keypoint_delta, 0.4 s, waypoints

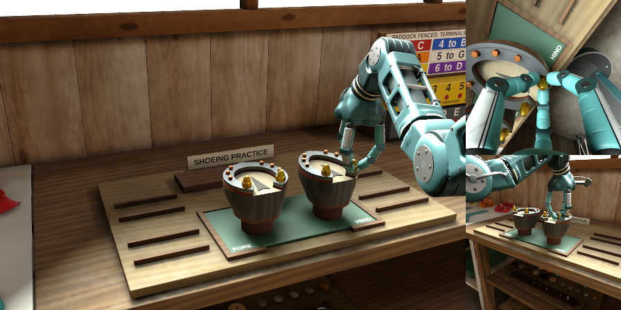R 256 387 905, 0 100 0, 37 1 -93, 15, tips 0 -15 152, 12 7 152, -16 9 153. Base. Camera 1417, 0 38 92, 100 0 0

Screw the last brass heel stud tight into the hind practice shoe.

R497498500499501506504501492t500495500i505503500m497502499 B500500500
